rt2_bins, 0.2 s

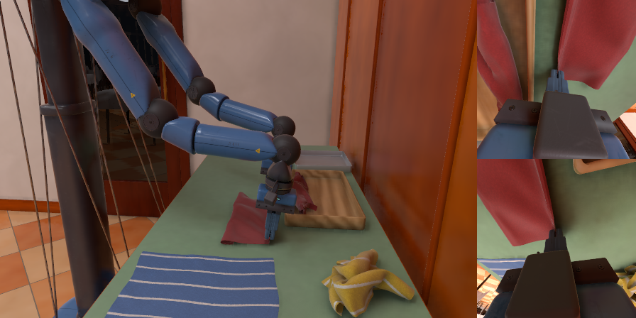R 544 -243 27, -14 0 -99, 99 0 -14, 2. L 539 5 29, -14 0 -99, -99 0 14, 2. Base. Camera 568 -1043 468, -12 95 -29, 99 13 -1

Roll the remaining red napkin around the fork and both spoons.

0 128 128 127 128 128 128 246 129 128 126 128 128 128 246 128 128 128
